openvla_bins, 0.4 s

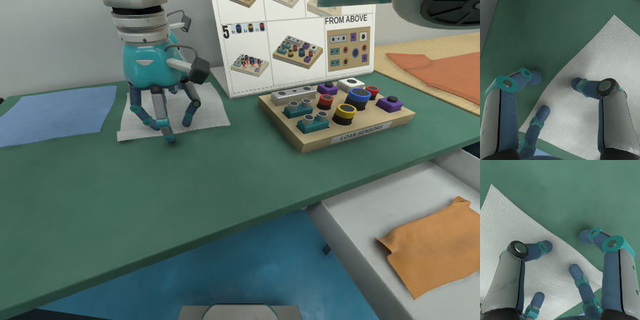R -120 -68 328, -1 69 73, -98 13 -13, 35, tips 0 -22 123, 40 0 123, 0 27 124, -97 0 108. L -169 -176 435, 0 69 72, 99 -12 11, 42, tips 0 28 123, 39 0 123, 0 -28 123, -94 0 110. Base. Head 0 46. Camera 982, 0 -70 -72

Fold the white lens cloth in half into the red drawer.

128 128 128 128 128 128 28 128 128 128 127 128 128 128 126 127 128 128 128 128 128 128 128 128 128 85 128 128 128 128 128 128 128 128 128 128 128 128 128 128 128 128 128
